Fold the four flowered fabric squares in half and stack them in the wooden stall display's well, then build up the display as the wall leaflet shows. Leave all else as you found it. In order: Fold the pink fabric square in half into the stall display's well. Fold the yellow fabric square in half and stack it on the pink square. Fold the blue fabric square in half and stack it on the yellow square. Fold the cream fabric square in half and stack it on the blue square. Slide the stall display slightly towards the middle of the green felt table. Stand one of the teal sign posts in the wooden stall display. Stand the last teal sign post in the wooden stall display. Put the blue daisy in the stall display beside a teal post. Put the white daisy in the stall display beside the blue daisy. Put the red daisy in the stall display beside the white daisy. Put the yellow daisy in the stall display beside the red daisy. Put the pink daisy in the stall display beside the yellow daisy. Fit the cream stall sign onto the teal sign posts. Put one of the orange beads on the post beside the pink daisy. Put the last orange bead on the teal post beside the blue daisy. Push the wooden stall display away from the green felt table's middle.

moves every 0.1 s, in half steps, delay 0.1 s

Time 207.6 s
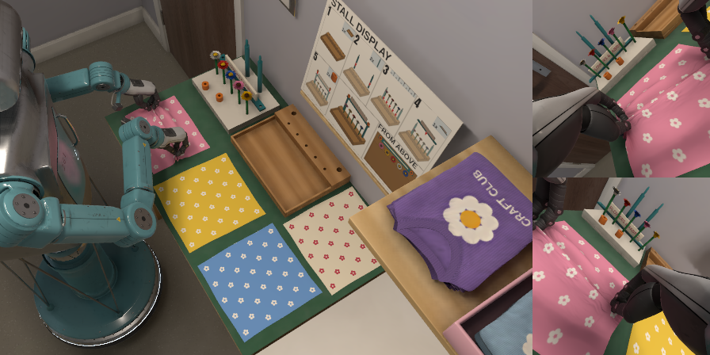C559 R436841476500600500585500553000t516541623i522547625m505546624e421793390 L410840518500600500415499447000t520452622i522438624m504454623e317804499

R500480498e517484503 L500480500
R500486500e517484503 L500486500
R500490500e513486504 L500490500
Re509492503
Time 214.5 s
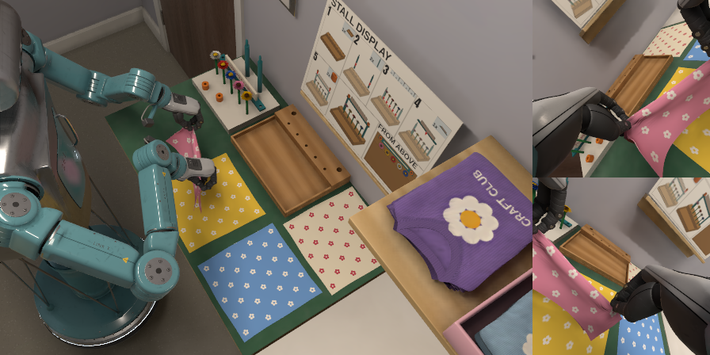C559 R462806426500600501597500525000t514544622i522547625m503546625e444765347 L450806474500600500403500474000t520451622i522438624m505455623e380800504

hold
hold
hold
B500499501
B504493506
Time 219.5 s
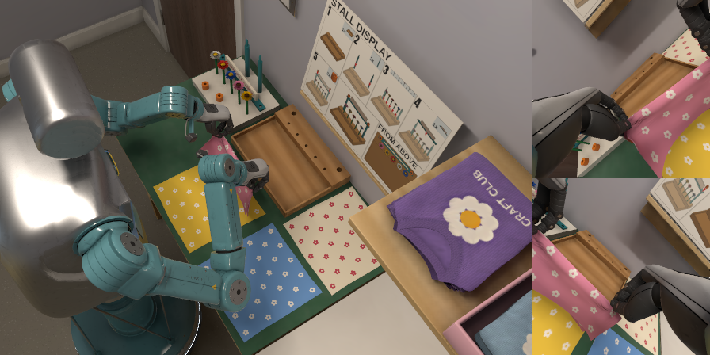C559 R496806425500600501586500551000t514544622i522547625m503546625e480793348 L471806467500600501414500449000t520451622i522438624m505455623e395800477

hold
hold
hold
hold
R500500500
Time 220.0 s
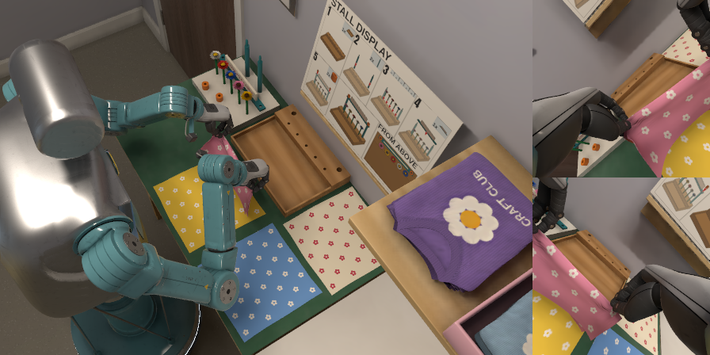C559 R496806425500600501586500551000t514544622i522547625m503546625e473798351 L471806467500600501414500449000t520451622i522438624m505455623e395800477

hold
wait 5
R507500503 L507500503
R514500508 L512500508
R521500513 L521500513e511488516
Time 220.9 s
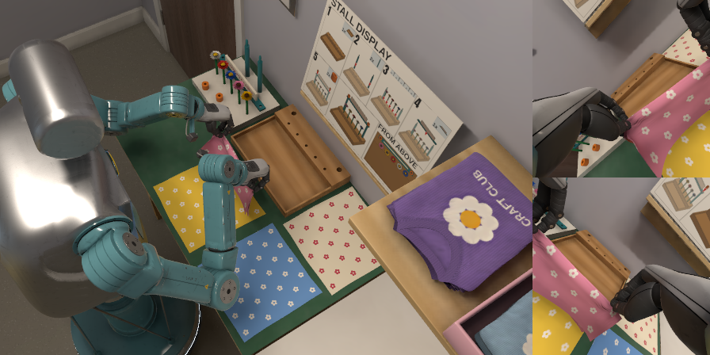C559 R496806426500600500586500551000t514544622i522547625m503546625e473798352 L472806468500600501414500449000t520451622i522438624m505455623e396800477

R527502515 L525502514e513480526
R529504517 L529502517e514482522
R532504519 L530504519
R532504519 L530504519
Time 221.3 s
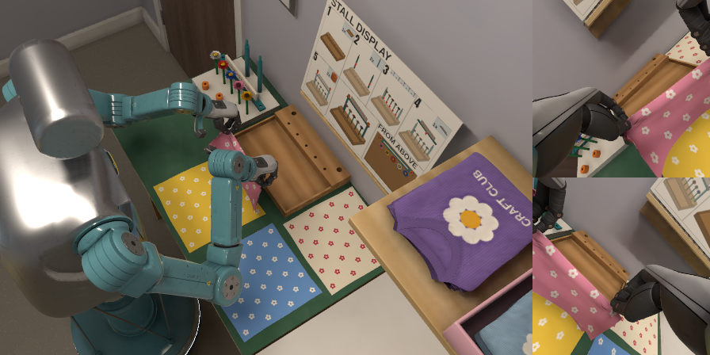C559 R502806429500600500586500551000t514544622i522547625m503546625e475796354 L477806471499600501414500449000t520451622i522438624m505455623e398797480

R532504521 L532504519
R532504519 L531504517
R532506519500498498500 L529506517498498498500
R532506519 L530506519
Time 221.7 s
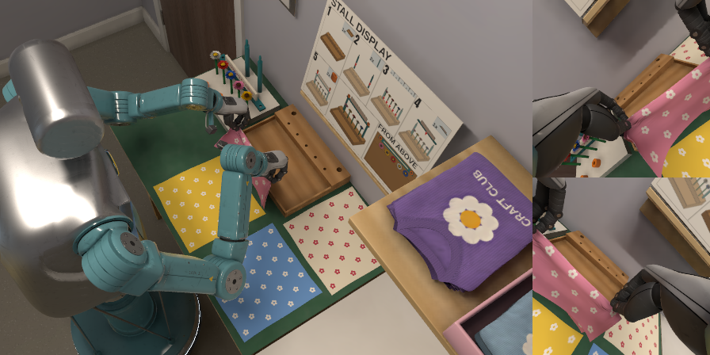C559 R509807433500600500586500551000t514544622i522547625m503546625e477794357 L484807475500600500414500449000t520451622i522438624m505455623e402795481

R532506519 L530506519e515482516
R532508519 L530508519e515476526
R530510519 L530510519e513480518
R529512517e516484507 L530512519
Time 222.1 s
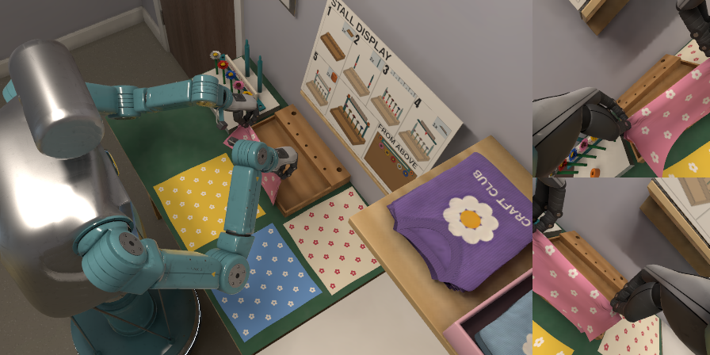C559 R516809437500600500585500552000t514544622i522547625m503546625e479792360 L490809479500600500415500448000t520451622i522438624m505455623e405792484

R529512517e523478502 L529514517
R531516517e519480505 L529516517
R530516519 L532514519e516484507
R530512519 L532512519e515476516
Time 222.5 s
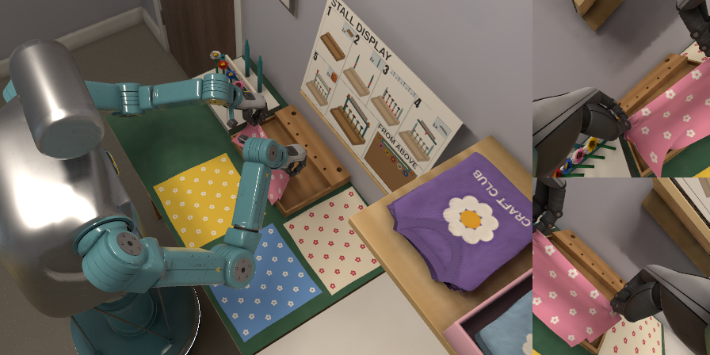C559 R522812441501600500586500552000t514544622i522547625m503546625e482788361 L496812482500600499415500448000t520451622i522438624m505455623e408789484

R530512519 L530512519e516478511
R529510517 L529510517
R529510515 L527510517
R525506514 L525506516
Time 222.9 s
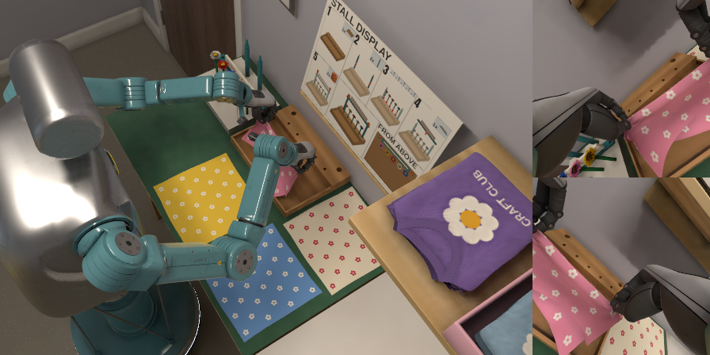C559 R528814445500600500585500552000t514544622i522547625m503546625e483785365 L503814486500600500415499448000t520451622i522438624m505455623e412785486

R521504513 L521504513
R516504509 L516504509
R512502508 L511504506
R507500505
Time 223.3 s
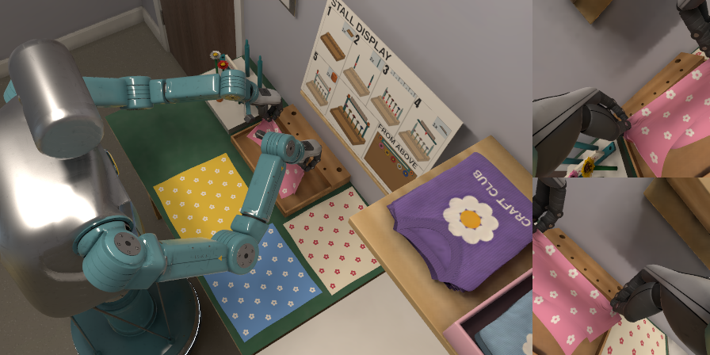C559 R532815447500600500585500552000t514544622i522547625m503546625e484783368 L507816489500600500415500448000t520451622i522438624m505455623e415783485

L500500502
hold
hold
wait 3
R497500496 L495500497
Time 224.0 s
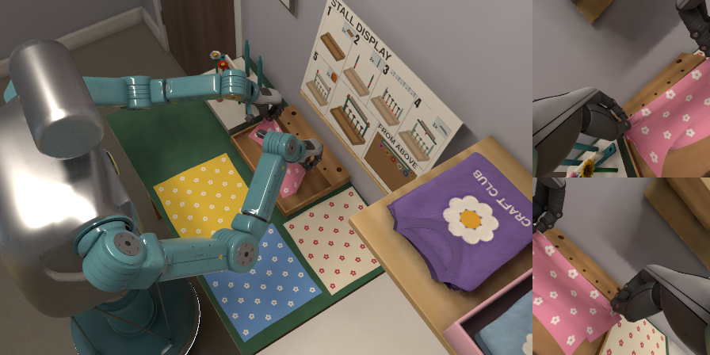C559 R533815448501600500585499552000t514544622i522547625m503546625e484783369 L507816489500600500415500448000t520451622i522438624m505455623e415783485

R493502495 L491500494
R491502494 L484500491
R488502492 L482500489
R486502490498500502500 L479502487
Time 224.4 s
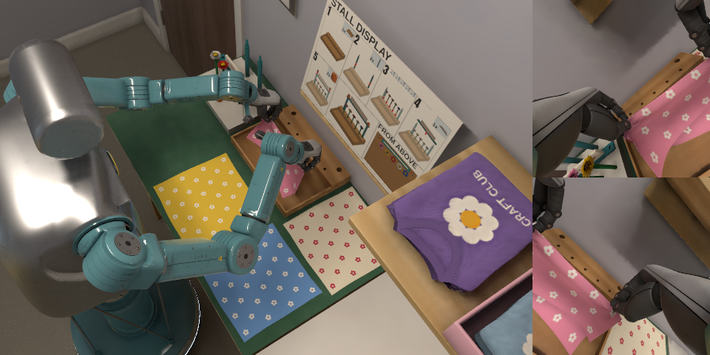C559 R532816447501600500585499552000t514544622i522547625m503546625e484784368 L505816488500600500415500448000t520451622i522438624m505455623e414784485

R486506490 L479502487502500502500
R488506492 L482502489
R488506492 L482504489
R488508492 L482508489
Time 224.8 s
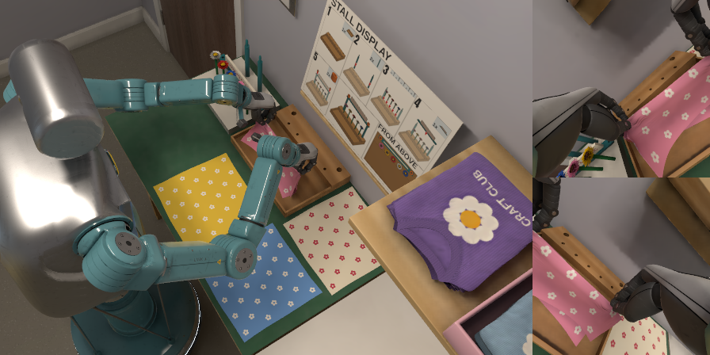C559 R529816445500600500585500552000t514544622i522547625m503546625e483785366 L501816485500600501415500448000t520451622i522438624m505455623e411786485

R488514492 L482510491
R490514492 L484512493
R493514493 L489512494
R493512495 L491512495
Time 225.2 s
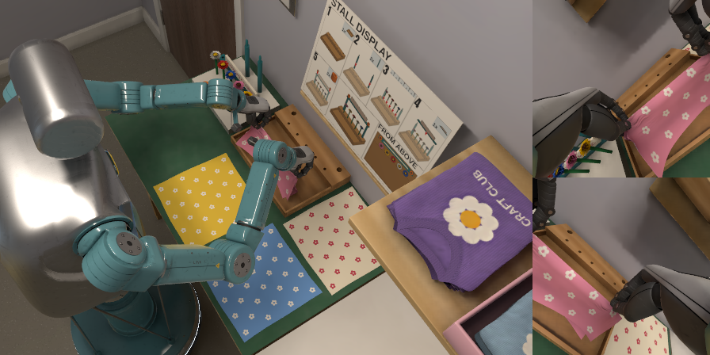C559 R526819443500600500585500552000t514544622i522547625m503546625e482788363 L498818483500600501415500448000t520451622i522438624m505455623e407789485

R495508497 L493508495
hold
hold
hold
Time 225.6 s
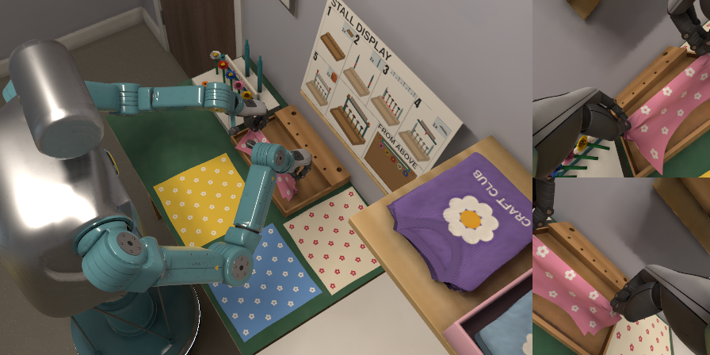C559 R525820443500600500585500552000t514544622i522547625m503546625e481789363 L496819482500600501415500448000t520451622i522438624m505455623e406790485

hold
hold
hold
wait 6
R500498498 L498496500
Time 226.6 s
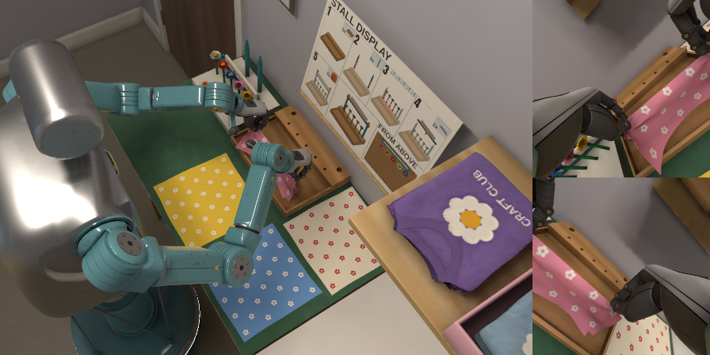C559 R525820443500600500585500552000t514544622i522547625m503546625e481789363 L496819482500600501415500448000t520451622i522438624m505455623e406790485

R498492498 L496488499
R497486496 L495480497
R495482497 L493474495
R495482495 L493472493498500500500
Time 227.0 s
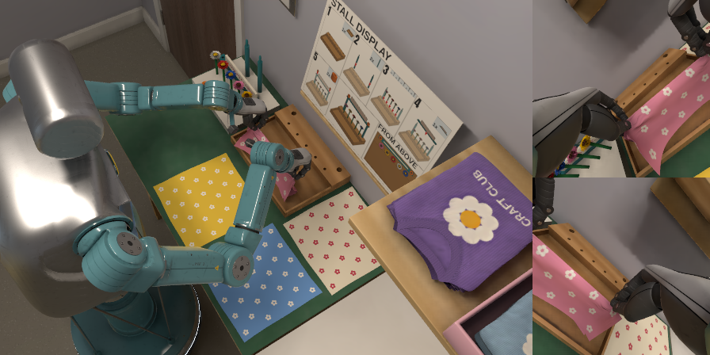C559 R525819442500600500585500552000t514544622i522547625m503546625e481788362 L496817482500600501415500448000t521451622i522438624m505455623e406789485

R495480495 L493472493
R495480497 L495472493
R495480497 L495472493
R495484497 L495476495
